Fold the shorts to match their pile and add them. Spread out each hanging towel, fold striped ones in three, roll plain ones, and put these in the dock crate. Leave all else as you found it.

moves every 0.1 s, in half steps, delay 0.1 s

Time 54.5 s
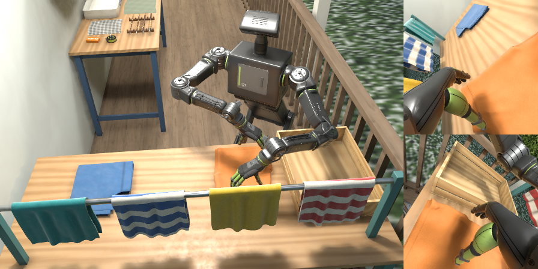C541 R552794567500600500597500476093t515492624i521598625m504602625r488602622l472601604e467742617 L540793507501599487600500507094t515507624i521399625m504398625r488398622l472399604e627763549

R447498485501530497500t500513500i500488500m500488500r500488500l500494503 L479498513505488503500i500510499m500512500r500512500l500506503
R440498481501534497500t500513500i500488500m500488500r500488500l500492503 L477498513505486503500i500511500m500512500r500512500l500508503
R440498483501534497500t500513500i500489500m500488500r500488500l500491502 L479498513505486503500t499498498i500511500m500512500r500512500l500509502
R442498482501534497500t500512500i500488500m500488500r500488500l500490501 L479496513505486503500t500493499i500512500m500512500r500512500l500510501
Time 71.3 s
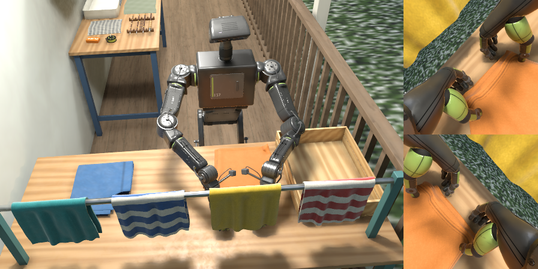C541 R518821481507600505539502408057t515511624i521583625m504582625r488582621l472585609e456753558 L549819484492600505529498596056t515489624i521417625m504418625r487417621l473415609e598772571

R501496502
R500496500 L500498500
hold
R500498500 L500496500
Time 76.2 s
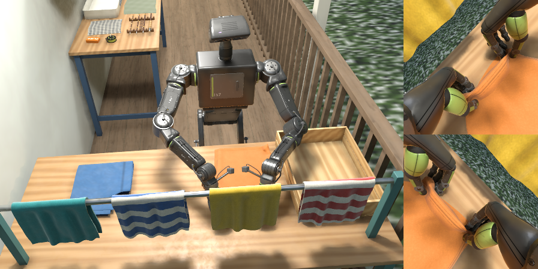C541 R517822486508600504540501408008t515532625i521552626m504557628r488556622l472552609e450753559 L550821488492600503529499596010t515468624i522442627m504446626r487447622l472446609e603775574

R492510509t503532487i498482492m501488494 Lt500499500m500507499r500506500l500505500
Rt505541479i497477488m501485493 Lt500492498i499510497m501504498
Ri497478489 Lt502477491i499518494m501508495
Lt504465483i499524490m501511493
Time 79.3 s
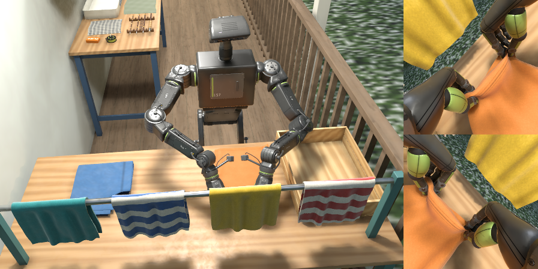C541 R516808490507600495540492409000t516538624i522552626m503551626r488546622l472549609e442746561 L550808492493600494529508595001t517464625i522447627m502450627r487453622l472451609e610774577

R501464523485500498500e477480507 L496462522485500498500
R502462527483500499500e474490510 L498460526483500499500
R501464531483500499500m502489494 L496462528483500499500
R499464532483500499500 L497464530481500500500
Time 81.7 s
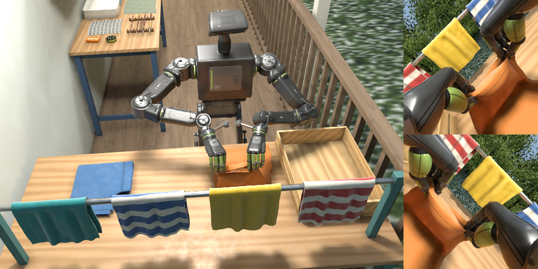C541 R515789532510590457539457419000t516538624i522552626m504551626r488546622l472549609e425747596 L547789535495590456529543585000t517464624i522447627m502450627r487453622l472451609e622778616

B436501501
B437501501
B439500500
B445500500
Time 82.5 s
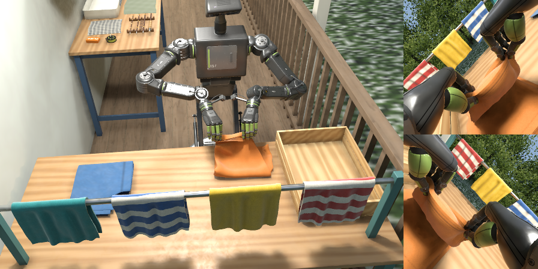C541 R513789579510590457540457419000t516539624i522552626m504551626r488546622l472549609e423747639 L545789581495590456529543585000t517464624i522447627m502450627r487453622l472451609e619778660

hold
hold
hold
hold
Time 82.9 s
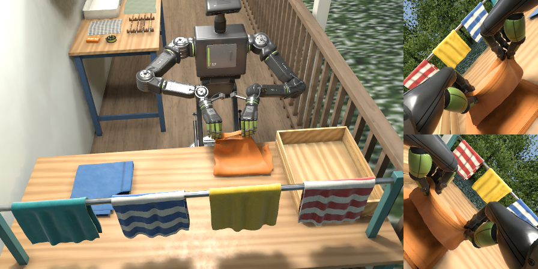C541 R513790579510590458540457419000t516539624i522552626m504551626r488546622l472549609e423747640 L545790582495590456529543586000t517464624i522447627m502450627r487453622l472451609e619778661

hold
hold
R501498502
hold
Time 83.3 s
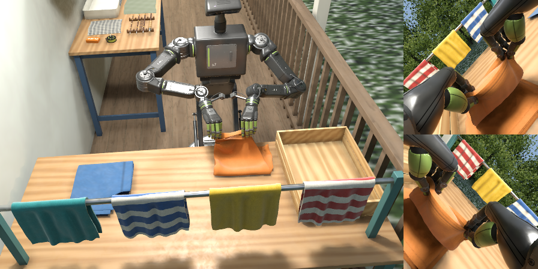C541 R513789580510590457540457419000t516539624i522552626m504551626r488546622l472549609e423747640 L545789583495590456529543586000t517464624i522447627m502450627r487453622l472451609e619778661

R501500502 L501500502
R497504509494500500500 L499504509494500500500
R495510518489500499500 L497510518489500499500
R496518528483500499500 L496518528483500499500
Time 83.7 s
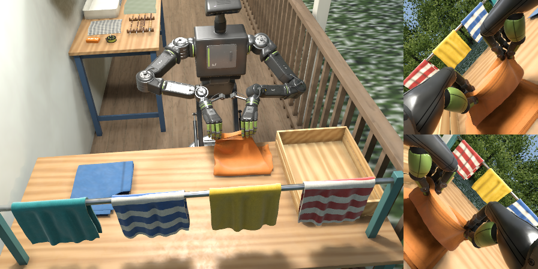C541 R513791581510589455540455420000t516539624i522552626m504551626r488546622l472549609e422749641 L545790583495589454529545584000t517463624i522447627m502450627r487453622l472451609e620780663

R496522533479500498500 L496522535479500498500
R494526533477500499500 L496526535476502497500
R494528533475500499500 L496528533476502497500
R496530533475500499500 L496530533477500499500
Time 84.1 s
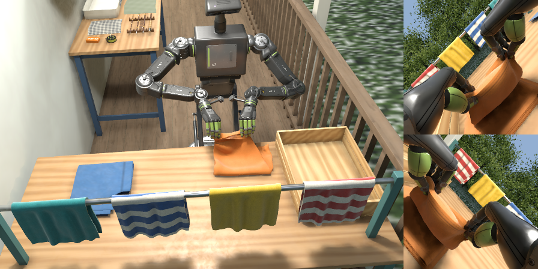C541 R512795587511581442539443428000t516539624i522552626m504551626r488546622l472549609e420759644 L544795589496580441530558576000t517463624i522447627m502450627r487453622l472451609e621788672

R495530531477500499500e501542516 L496530533477500499500
R497530530477500499500e502538514 L497530530477500499500
R498530528477500499500e505540515 L498530528477500499500
R498534528479500498500e505542517 L498534528479500498500
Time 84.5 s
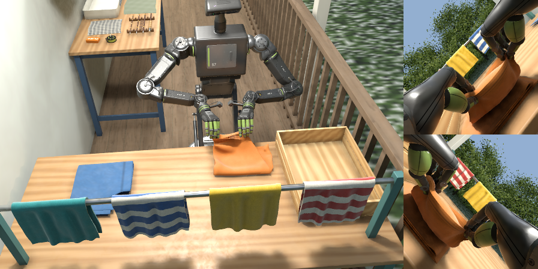C541 R511802593512569428538430439000t516539624i522552626m504551626r488546622l472549609e420768648 L544802595497569428530570565000t517463624i522446627m502450627r487453622l472451609e621796683

R496532526479500498500e507538517 L498532528479500498500
R496534526479500498500 L498534526479500498500t504460479e494524542
R498534526479500498500 L499534523479500498500e493520538
R499536523481500500500 L499532523479500498500e490518535
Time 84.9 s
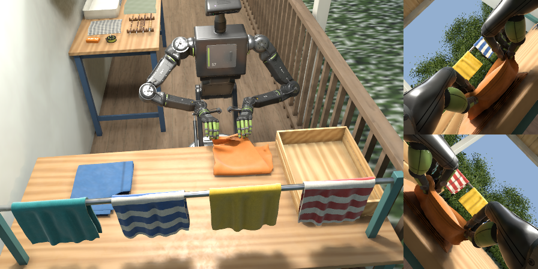C541 R510809598513556418537421451000t516539624i522552626m504551626r488546622l472549609e422776651 L543809600497557418531579553000t517463624i522446627m502449627r487453622l472451609e619801692

R498534521481500500500 L499532523480500498500
R497528518485500498500 L497526518485500498500
R499518511489500499500 L497518511489500499500
R500508506 L500508506494500500500
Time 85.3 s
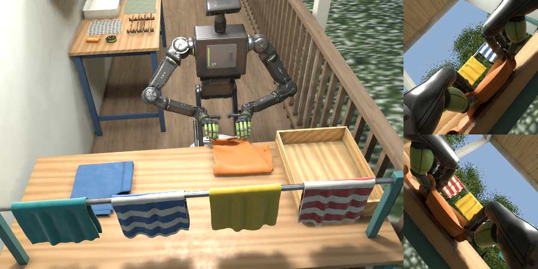C541 R510815602513546412536415461000t516539624i522552626m504551626r488546622l472549609e424782654 L543815604498546411532585543000t517463625i522446627m502449627r487453622l472451609e617804697

hold
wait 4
R498498501
hold
hold
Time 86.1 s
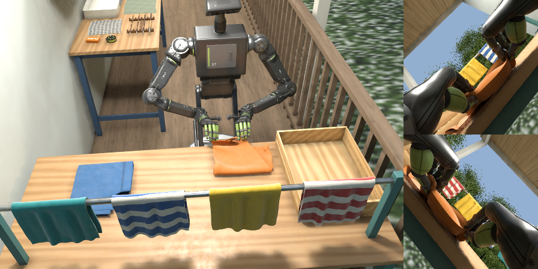C541 R510816602513545412537415462000t516539624i522552626m504551626r488546622l472549609e424782654 L543816604498545411532585542000t517463625i522446627m502449627r487453622l472451609e617804697

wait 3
R499496503 L501496504t504461479i496527487
Rt503527487i497482492m501495496r499507501l499505501 L500496506t502470486i497519492m502508494r500494501l499495501
R499494504t500502498i499505500m500512500r499517502l497518502 L500494506t499496497i499496499m501490498r499484501l497484502
R499494504t499480501i499520500m500522500r499532502l499525501 Lt498518500i499481500m501475499r499469501l499472501
R499494504t499473501i499526499m500524500r500523500l501525499 L501494504t498525500i499477499m501474499r499472500l501475500
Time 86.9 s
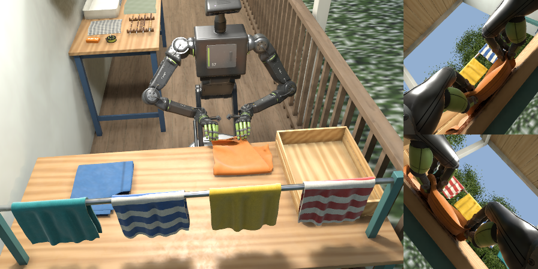C541 R510815602513545412537415462002t516540623i522556627m504558626r487557623l470560611e424782654 L543815605498545411532585542005t516462624i522442627m503443626r486443623l470441611e617804697

R502494506t500473501i499523498m500520499r501513498 L499494504t499527500i498480498m502480499r501484498
R502494506t500488500i500511499m500509500r501507498l502509499 L499494504t500513500i499489498m501492499r502494498l502492498
R501494504t500497500 L499494504t500502500i500497499
R499494504t500501500m500499500 L499494504
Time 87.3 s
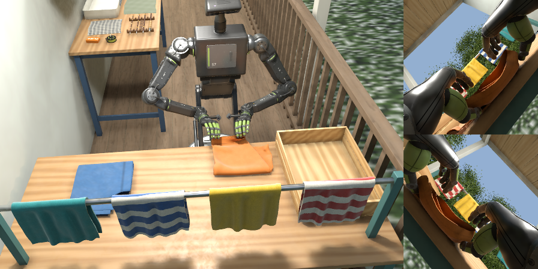C541 R510815603513545412537415462052t515513624i521580625m504581625r488578622l472581610e424782654 L543814605498544410532585542054t515489624i520420625m504420625r487421621l472420610e618804698

R499494504i500499500 L499494504
hold
hold
L501498502
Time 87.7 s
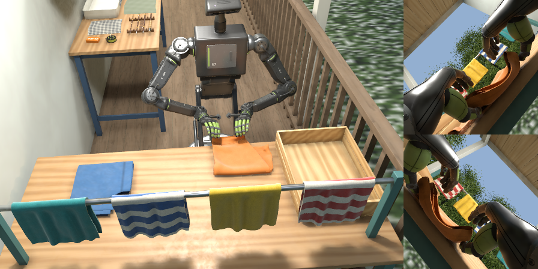C541 R510814603513545412537415462051t515514624i521579625m504580625r488580622l472582610e423782654 L543814606498545410532585542051t515486624i521421625m504420625r488420621l472418609e618804698

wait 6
R500510506t500493500i500508500m500508500r500508500l501505500 L500510506t500507500i500492500m500493500r500492500l501495501
R498526515 L500524515
R498538528e511522509 L498538528m500494500
R498542540l500503499e512524513 L496544541t500503500l500497499
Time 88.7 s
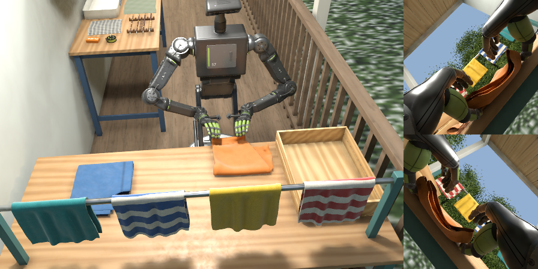C541 R510818605513545412537415462063t515508624i521586625m504586625r488587622l473587610e425784656 L543817608498544410532585541063t515492624i521414625m504414625r488413621l473413610e617805700

R497536551e508526519 L496538554
R496526560t500499500e503524522 L496526560
R498502559e498516520 L495502558
R497478551e492506513 L497478551
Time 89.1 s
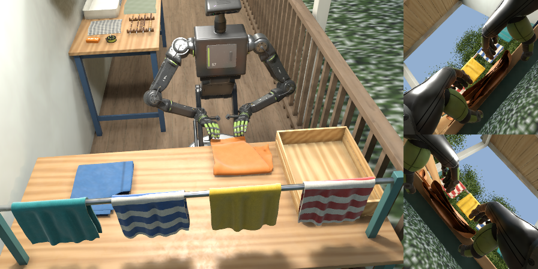C541 R509825617513545412537415462066t515506624i521587625m504587625r488588622l473589609e425789660 L542825619498544410532585541066t515494624i521413625m504413625r488412621l473411609e618805707

R497458532504500501500e484490503 L499456532506500500500
R499442511511500501500 L503442510513500500500
R501434489515502502500 L511436488517500501500
R501436477520502502500 L518436476519500500500
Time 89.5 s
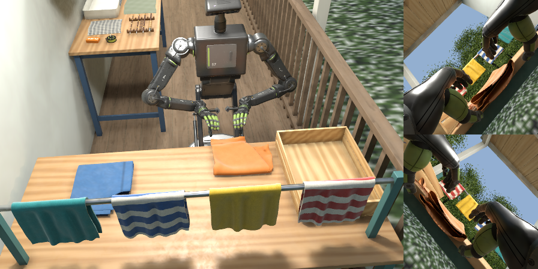C541 R509815622513550414537417458066t515506624i521587625m504587625r488588622l473590609e421785660 L542815625498550413531583547066t515494624i521413625m504413625r488412621l473411609e622803709

R504438472519500500500e487458477 L520436471517500501500e524478463
R503440470517500501500e490456474 L520440469517500501500
R503446463520500502500e492456473 L522446462521500502500
R502450460523500501500e492452473 L522452457524500503500
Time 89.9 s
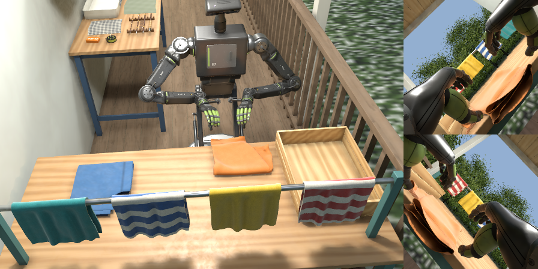C541 R509803616512562422538425446066t515506624i521587625m504587625r488588622l473590609e418776654 L547803618497562421531575558066t515494624i521413625m504413625r488412621l473411609e627797699

R502456453528500502500 L521458454528500502500
R502460447530500501500 L521460447530500501500
R503466442530500501500 L520466443530500503500
R502470441530500501500 L520472442530500503500
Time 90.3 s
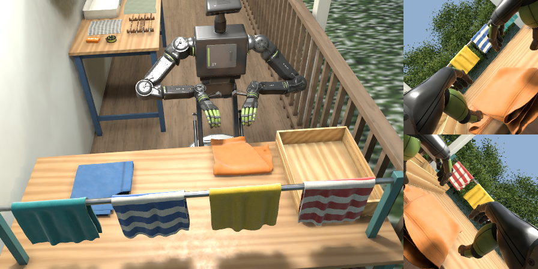C541 R510794603510578439539440430066t515506624i521587625m504587625r488588622l473590609e418765649 L552794606497579438530560574066t515494624i521413625m504413625r488412621l473411609e629789685

R504472438530500501500e507444475 L519474440530500501500
R504476438527500500500e509446476 L519478440528500502500
R503482436529500499500 L520482437528500504500
R503488436530500501500 L522488435530500503500
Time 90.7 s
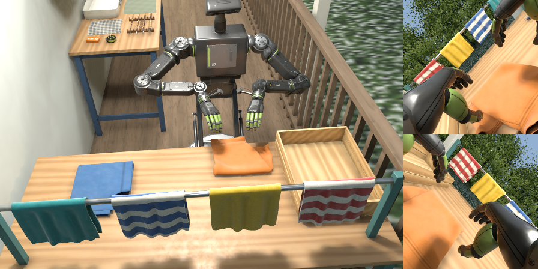C541 R511790591510589455539455420066t515506624i521587625m504587625r488588622l473590609e419754643 L556790594496589454530545584066t515494624i521413625m504413625r488412621l473411609e629779672

R505492434528500502500 L520492435528500504500
R506496433528500502500 L520496435526500502500
R509500434527502500500 L520500435526500502500
R511502436527500500500e544476474 L520502435526500502500
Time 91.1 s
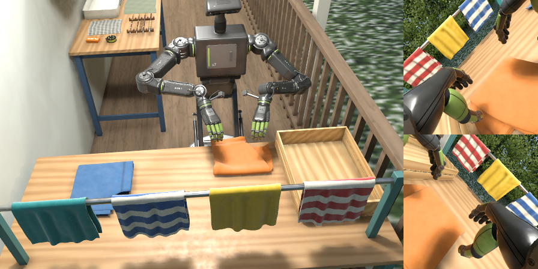C541 R512790577508597475540474412066t515506624i521587625m504587625r488588622l473590609e426747638 L560790580494597475529526592066t515494624i521413625m504413625r488412621l473411609e624773661

R511506436525500501500e554476471 L520506435526500502500
R510508436523500501500 L518510438525500501500e462468451
R508510451519500500500 L514512452520500502500
R506504467515500500500 L510504465513500502500
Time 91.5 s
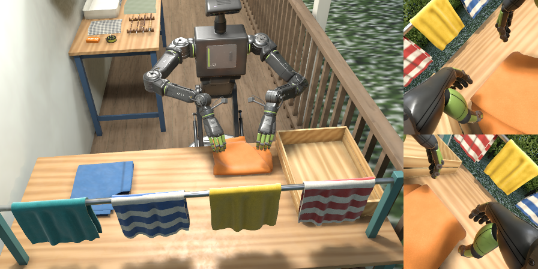C541 R514792564507600495540492409066t515506624i521587625m504587625r488588622l473590609e438744632 L564792567493600495529507595066t515494624i521413625m504413625r488412621l473411609e617766652

R502504487 L504504486
hold
R499498503
hold
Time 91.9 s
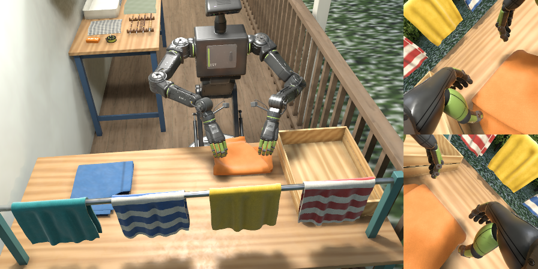C541 R515793561507600500540497409066t515506624i521587625m504587625r488588622l473590609e440744631 L565793564492600499530503595066t515494624i521413625m504413625r488412621l473411609e615765650

R500500500500502500500t500505500i500495500m500495500r500495500l500495501 Lt500495500i500505500m500505500r500505500l500505500
R503508495t500510500m500497500 L499506496502496499500t501490500i500506500m500503500
R503516491503502501500t500505500m500496500r500496500 L499516490504494499500t500496500i500504500m500504500
R505526484504504501500t500513499i500493500m500496500r500498500 L498528482504494499500t500489499i500507500m500503500
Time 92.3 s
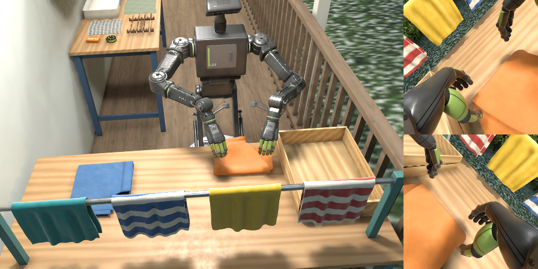C541 R515795560507600500539497408056t515512624i521583625m504584625r488584622l473585610e442745631 L565794563492600500528502596056t515488624i521418625m504416625r488416621l473415609e613766649

R507534477505506503500t500498500i500499500m500498500 L499536475503492497500t500501500i500500501m500501500
R509540474505508503500i500501500 L499540475505488496500t500502500i500499500
R509542476505508503500m500501500 L497540478506488498500
R509544481505508503500 L498540480506488498500
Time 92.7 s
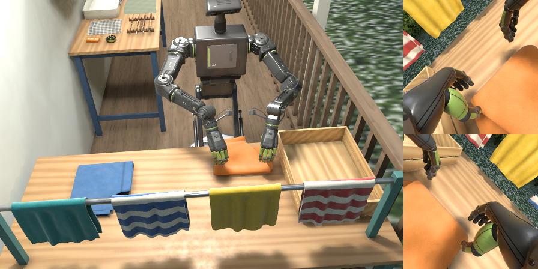C541 R517804554505600505534502406055t515512624i521582625m504582625r488583622l473585610e451749629 L565804557494600504520497598055t515488624i521418625m504418625r488417621l473416609e607767646

R508544487504506501500 L499542484506490498500
R505544490503504501500 L499542490502494499500
R504546492 L498544492
R501536497 L499536496
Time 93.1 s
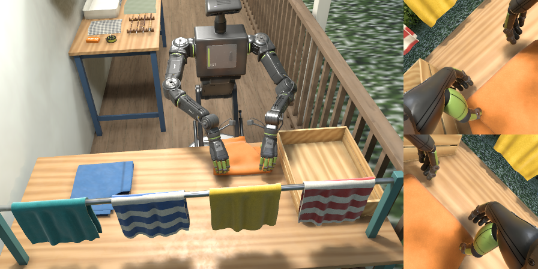C541 R519813551505600507531506405056t515511624i521582625m504582625r488583622l473585610e459754629 L565813554494600506515495599055t515488624i521418625m504417625r488417621l473416609e601769645

R500524500 L500524500
R499512503 L501510502
hold
hold
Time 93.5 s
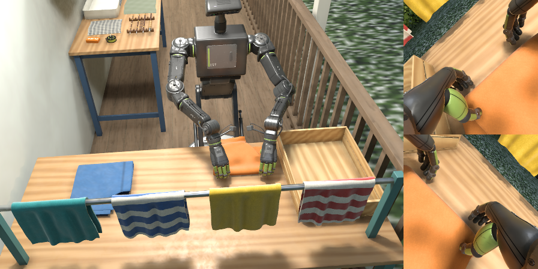C541 R519818550505600507531505405056t515511624i521582625m504582625r488583622l473585610e461756629 L565817553494600506515495599055t515488624i521418625m504417625r488417621l473416609e600770645

hold
R499502503 L499502503
R501510502 L497510503
R501514504 L497514503
R499510504 L499512504
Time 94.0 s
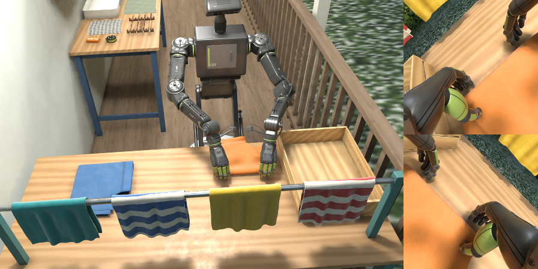C541 R519820550505600507531505405056t515511624i521582625m504582625r488583622l473585610e461757629 L564819553494600506515495599055t515488624i521418625m504417625r488417621l473416609e600771645

R499506504 L499506504
R499506504 L499506504
R499506504 L499506503t500501500
R499506503
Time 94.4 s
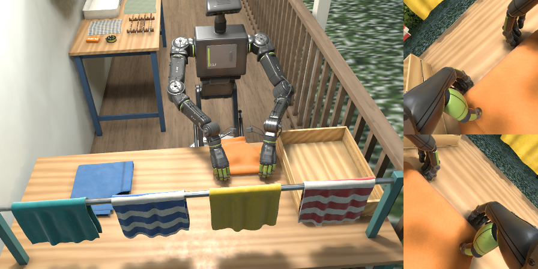C541 R519822551505600507531505405055t515512624i521582625m504582625r488583622l473585610e462758630 L564821553494600506515495599055t515488624i521418625m504417625r488417621l473416609e599771645

R499506503 L499506504t500502500
R499506504
R499506504
L499506503
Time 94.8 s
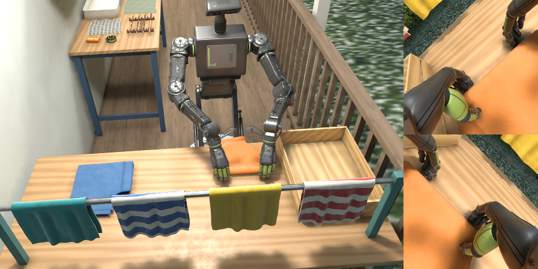C541 R519822551505600507531505405055t515512624i521582625m504582625r488583622l473585610e462758630 L564821553494600506515495599055t515488624i521418625m504417625r488417621l473416609e599771645

R499508504
L499508504t501502501
Lt501502501
hold
L501508504t502503500
hold
Rt500499501
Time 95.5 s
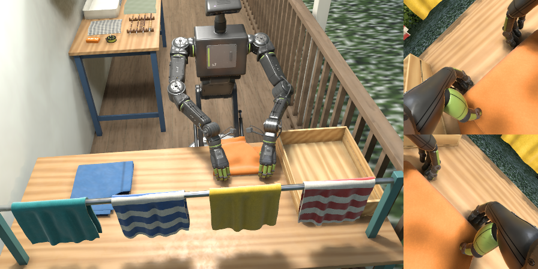C541 R519822551504600507531506405055t515512624i521582625m504582625r488583622l473585610e462758630 L564821553494600506515495599056t515489624i521418625m504417625r488417621l473416609e599771645

Rt500505500i500495500m500495500r500495500l500497500 L500508506t501496500i500505500m500505500r500505500l500507500
R498506507 L500508508
R497508509i500495500m500495500r500495500l500497500 L501508510t500495500i500505500m500505500r500505500l500507500
R496508508t501504500i500495500m500495500r500495500l500497500 L501508510t500496500i500505500m500505500r500505500l500506500
R496506508t501504500i500495500m500495500r500495500 L501508510t500496500i500505500m500505500r500505500l500506500
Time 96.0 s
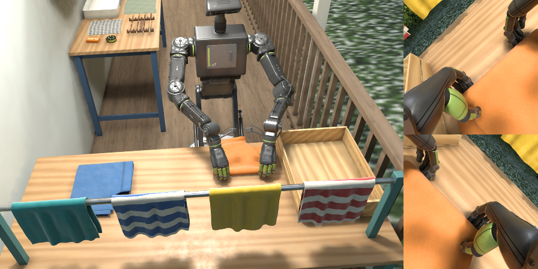C541 R519822552505600507531505405045t514516624i521576625m504576625r488577622l473581610e461758630 L564821554494600506515495599045t514484624i521424625m504423625r488423621l472424609e600772646

R497508509t501504500i500495500m500495500r500494500l500497500 L501508510t501496500i500505500m500505500r500505500l500506500
R497508509i500495500m500495500r500494500l500497500 L501508510i500505500m500505500r500505500l500506500
R497506509t500503501i500495500m500495500r500494500 L503508510t501497500i500505500m500505500r500505500l500505500
R497508509t500503501i500494500m500495500r500494500l500497500 L503508510t501497501i500505500m500505500r500505500l500505500
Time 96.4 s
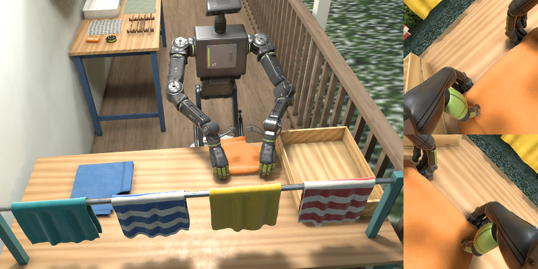C541 R519822553505600507531505405036t515520624i521571626m504570625r488569622l473577610e459758630 L564821555494600506515495599036t514480624i521428625m504429625r488429621l472432609e601773647

R497508509t500503501i500494500m500495500r500494500 L501508510t501497501i500505500m500505500r500505500l500504500
R495508510t501505500i500493500m500495500r500494500l500497500 L501508510t500497501i500506500m500505500r500505500l500505500
R495510510t501505500i500493499m500495500r500494500l500497500 L502510512t500495500i499506500m500506500r500505500l500504500
R495510512t501506500i500492499m500495500r500494500l500497500 L502510512t500495500i499507500m500506500r500505500l500504500
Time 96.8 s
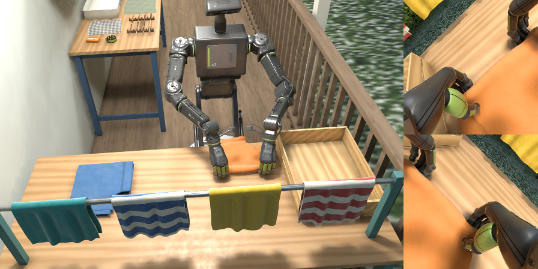C541 R519822554505600507531505405027t515523625i521567626m504564625r488562622l473574610e457758630 L565820556494600506515495599026t515475624i521433626m504435626r488436622l472437609e603773647

R495510512i500492499m500495500r500494499l500497500 L501510510t500495500i500507500m500506500r500505500l500504500
R495510510t500506500m500495500r500494499l500496500 L503508510t501496500i500508499m500506499r500505500l500504500
R495508510t500505500i499494500m500494500r500494499l500495500 L504510511t501495500i500509499m500507499r500505500l500504500
R495508510t500505500i499494500m500494500r500495500l500495500 L504510511t501495500i500509499m500507499r500505500l500504500
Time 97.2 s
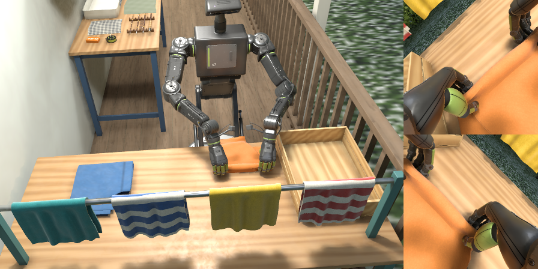C541 R518821555505600507531505405017t515528625i522561626m504560626r488557622l472569610e456758630 L565820558494600506515495599018t515472625i521438626m504440626r488441622l472442609e604774648

R495510510t500506499i499492499m500493499r500495500l500494500 L504508511t500499500i500505499m500507499r500505500l500504500
R493510511t500502500i500492499m500492499r500494500l500494500 L504510511i500503499m500507499r500505500l501505500
R493510513t500502499i500496498m500492498r500493499l500494499 L504510511t500497500i500504499m500503499r500506500
R493510511t501518495i499488496m501494497r500495499l500487499 L504508511t501482495i499513496m500505497
